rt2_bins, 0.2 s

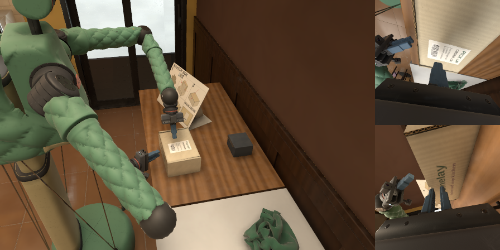R 453 -122 885, 92 37 -11, -10 -4 -99, 13. L 555 -113 968, -7 -49 -87, 99 -13 0, 0. Base. Camera 199 -1155 1895, 30 73 -61, 93 -37 1

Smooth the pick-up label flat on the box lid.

0 123 117 131 128 128 128 131 126 146 146 128 128 128 162 128 128 128
